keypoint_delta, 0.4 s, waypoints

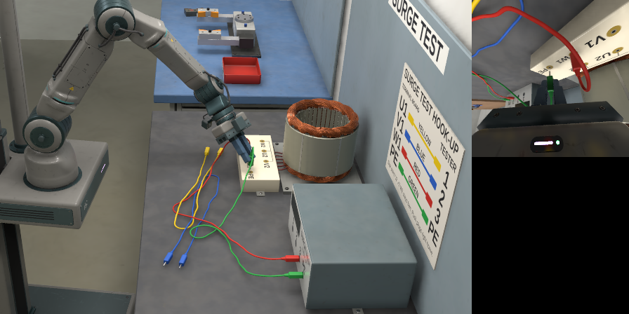R 83 1021 1693, 55 74 -40, 59 0 81, 12. Base. Camera 1115, 2 52 86, 100 -5 0

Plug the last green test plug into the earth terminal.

R500509500507501510494501491 B500500500
